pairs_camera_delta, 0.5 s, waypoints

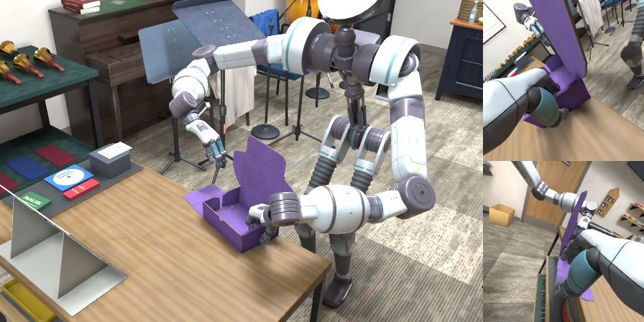R -97 1 1806, 23 90 37, 51 22 -84, 59, tips 21 18 153, 30 97 154, 6 98 155. L 64 249 1539, -7 81 58, 52 52 -67, 3, tips 22 -49 151, 30 -73 153, 6 -72 152. Base. Camera 1841, 2 -85 -52

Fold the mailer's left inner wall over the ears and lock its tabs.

R: position x=-9 y=+17 z=+26 rotation rx=-15.3 ry=+7.9 rz=-0.4 grip=+1 thumb thumb_x=+0 thumb_y=+1 thumb_z=+0 index index_x=-1 index_y=+1 index_z=+0 middle middle_x=+0 middle_y=+1 middle_z=+0 | L: position x=+0 y=+11 z=+7 rotation rx=+0.0 ry=+0.1 rz=-0.5 grip=-3 thumb thumb_x=+1 thumb_y=-19 thumb_z=-7 index index_x=+0 index_y=+14 index_z=-5 middle middle_x=+0 middle_y=+6 middle_z=-2 | base forward=+0 left=+0 turn_left=+0.0
